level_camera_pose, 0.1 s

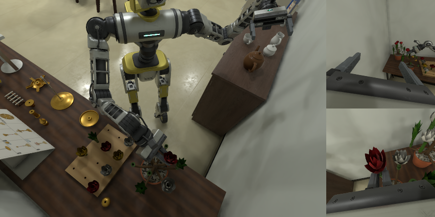R 71 625 126, 69 56 -45, -54 0 -84, 9. L 447 359 552, -16 10 -98, -91 36 18, 110. Base. Camera 918, 7 87 49, 100 -8 0
R518656282569556455446500416009 L612590388484510402409536518110 B500500500

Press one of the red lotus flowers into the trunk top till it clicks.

R518659282569556455446500416007
